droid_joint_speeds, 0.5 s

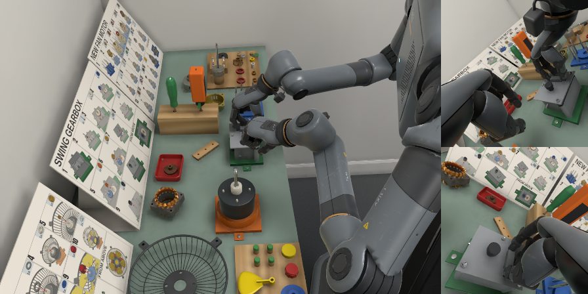R joints -1 26 -33 116 3 -69 39, 495 -130 88, -1 8 -100, 100 7 -1, 11, tips 17 28 123, 26 69 125, 6 42 119, -14 43 57. L joints 21 49 -72 129 -19 -62 75, 435 13 152, 29 -12 -95, -88 35 -31, 9, tips 17 -29 123, 25 -64 125, 6 -44 75, -13 -40 67. Torso joints 772. Base. Camera 275 794 933, 22 -68 -70, -96 -26 -6

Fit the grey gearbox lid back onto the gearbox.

[0.00, 0.00, 0.00, -0.02, -0.01, 0.02, 0.00, 1.00, 0.000, 0.000, 0.000, 0.000, 0.000, 0.000, 0.000, 0.000, 0.000, 0.000, 0.000, 0.000, 0.00, 0.00, 0.00, 0.00, 0.00, 0.00, 0.00, 0.91, 0.000, 0.000, 0.000, 0.000, 0.000, 0.000, 0.000, 0.000, 0.000, 0.000, 0.000, 0.000, 0.000, 0.000, 0.000, 0.000]
